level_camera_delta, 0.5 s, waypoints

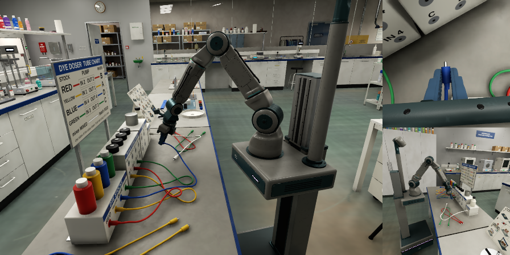R -173 496 1109, -37 91 17, 41 0 91, 14. Base. Camera 599, -1 35 94, 100 3 0

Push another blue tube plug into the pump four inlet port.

R434542448501452506486 B500500500
